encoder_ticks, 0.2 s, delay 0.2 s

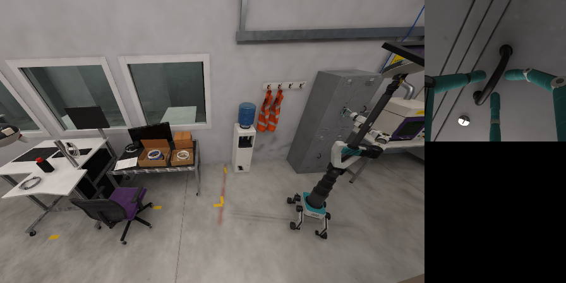R joints 91 42 -91 59 20 4 -19, 966 -277 1339, 93 36 0, -36 93 0, 32, tips 0 -22 200, 20 11 200, -20 11 200. Torso joints 401. Base. Camera -1445 921 2180, 78 26 -57, 30 -95 -2
3083,2520,1008,2722,2273,2088,1828,32,0,-22,200,20,11,200,-20,11,200,401,0,0,2048

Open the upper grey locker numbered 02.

3083,2520,1009,2722,2272,2086,1828,14,0,-12,200,11,6,200,-12,6,200,401,0,0,2048
